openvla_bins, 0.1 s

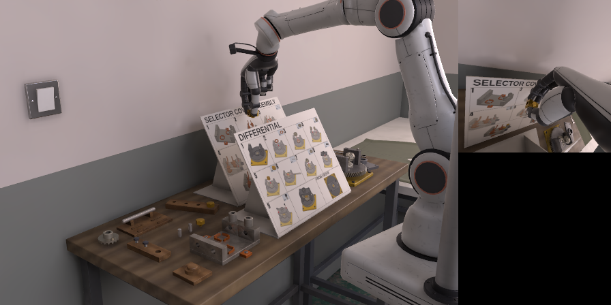R 75 -140 1563, 2 96 28, -23 -27 93, 16, tips 21 48 176, 34 85 178, 9 86 177, -15 60 80, -31 60 72. Base. Camera 1457, -2 -96 -29

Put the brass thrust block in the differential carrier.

144 125 137 128 120 126 3 128 128 128 128 128 128 128 128 128 128 128 128 128 128 128 128 128 128
